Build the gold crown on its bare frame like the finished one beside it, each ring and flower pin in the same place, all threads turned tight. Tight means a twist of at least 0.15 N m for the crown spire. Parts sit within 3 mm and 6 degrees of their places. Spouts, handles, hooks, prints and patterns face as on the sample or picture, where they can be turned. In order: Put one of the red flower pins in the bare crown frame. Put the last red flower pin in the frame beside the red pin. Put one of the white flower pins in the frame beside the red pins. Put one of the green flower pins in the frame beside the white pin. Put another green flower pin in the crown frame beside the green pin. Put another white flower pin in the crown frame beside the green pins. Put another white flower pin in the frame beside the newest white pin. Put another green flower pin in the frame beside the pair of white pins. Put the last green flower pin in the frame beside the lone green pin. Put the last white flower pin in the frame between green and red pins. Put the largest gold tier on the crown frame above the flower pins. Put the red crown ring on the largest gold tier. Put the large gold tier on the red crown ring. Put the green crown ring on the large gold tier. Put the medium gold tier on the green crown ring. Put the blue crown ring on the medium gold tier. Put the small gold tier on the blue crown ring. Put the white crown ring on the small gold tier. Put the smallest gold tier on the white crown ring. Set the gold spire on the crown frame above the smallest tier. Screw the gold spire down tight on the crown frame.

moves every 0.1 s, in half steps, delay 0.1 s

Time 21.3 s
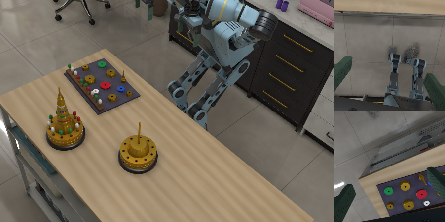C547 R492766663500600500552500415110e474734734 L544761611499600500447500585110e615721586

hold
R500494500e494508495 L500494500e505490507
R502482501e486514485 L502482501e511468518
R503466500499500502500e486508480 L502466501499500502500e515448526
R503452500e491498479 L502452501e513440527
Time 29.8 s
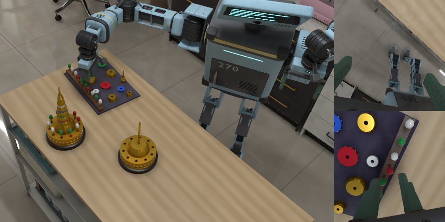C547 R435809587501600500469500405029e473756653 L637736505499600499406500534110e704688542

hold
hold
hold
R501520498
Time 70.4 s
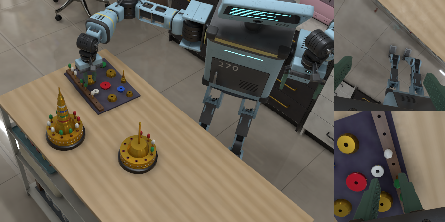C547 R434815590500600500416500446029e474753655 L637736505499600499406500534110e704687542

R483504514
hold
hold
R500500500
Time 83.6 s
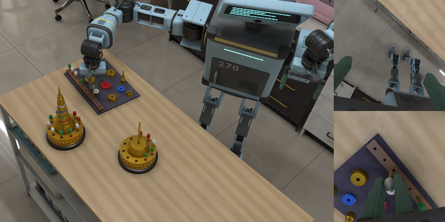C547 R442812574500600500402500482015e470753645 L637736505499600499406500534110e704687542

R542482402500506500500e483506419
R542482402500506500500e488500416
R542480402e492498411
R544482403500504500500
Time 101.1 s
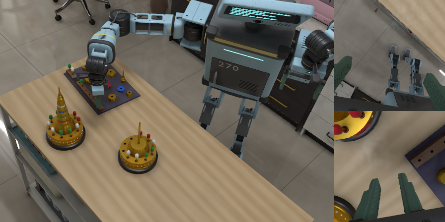C547 R448812553500600500484500599029e467757627 L637736505499600499406500534110e704687542

R453508594500528500500
R452510596500528500500
R452510596500528500500
R452508596500528500500
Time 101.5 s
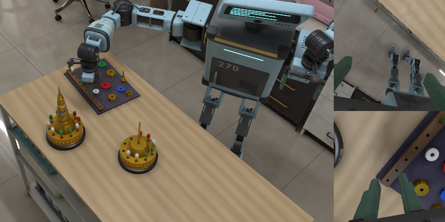C547 R437814574500600500506500600029e470754644 L637736505499600499406500534110e704687542

R453508594500528500500e518494550
R454508590500526500500e518498544
R464506569500520500500
R478502544502514501500
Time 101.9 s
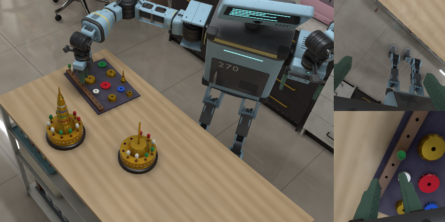C547 R427816595500600500527500596029e474752655 L637737505499600500406500534110e704688541

R490506523503506500500
R496500505
R498500499500500500500
hold
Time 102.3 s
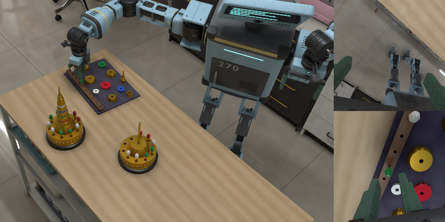C547 R423817601500600500533500594029e475752657 L637736505499600500406500534110e704687542

R500502500
R501512498
R501524498
R498536499
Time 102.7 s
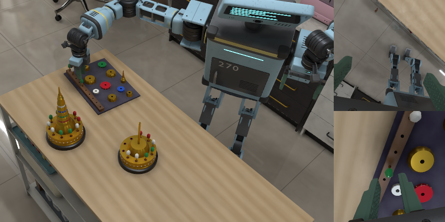C547 R423818601500600500533500594029e475752657 L637736505499600499406500534110e704687542

R498544499
R500536500
R502524501
R500512500
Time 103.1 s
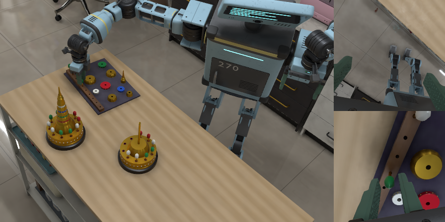C547 R423826601500600500533500594029e474752655 L637736505499600499406500534110e704687542

hold
hold
R500500500500500500471
hold
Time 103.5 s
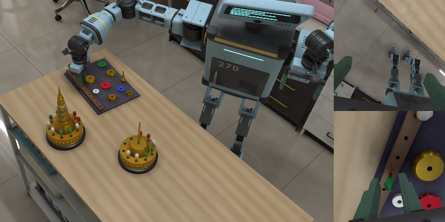C547 R423827601500600500533500594026e474752655 L637736505499600499406500534110e704687542

hold
hold
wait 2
R500480500
R503458497
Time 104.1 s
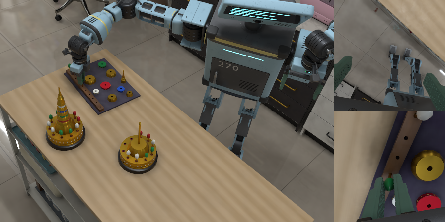C547 R423827601500600500533500594015e474752655 L637736505499600499406500534110e704687542

R509434484
R520424464
R535446438500498500500
R546478413500496500500
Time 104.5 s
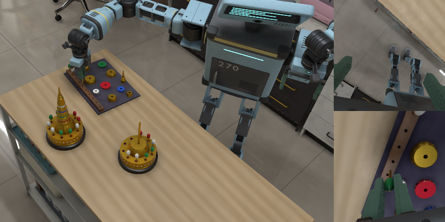C547 R425815597500600500533500594015e474751656 L637736505499600499406500534110e704687542

R551494404501496498500
R554496401501496498500
R555496402
R554498404500498500500
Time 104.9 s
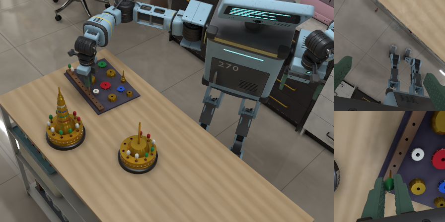C547 R436811577500600500530500595015e470753645 L637736505499600499406500534110e704687542

R554498404500496500500
R552496402e487504423
R552496402497496500500e491504421
R552494402497496500500e495506417
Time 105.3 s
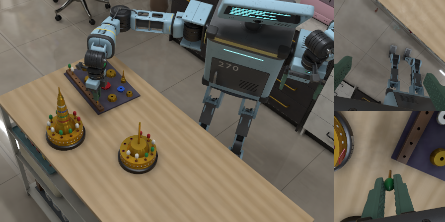C547 R448811556500600501528499596015e467756630 L637736505499600499406500534110e704687542

R552498405500496500500
R552496402
R552496402500498500500
R552496402500496500500
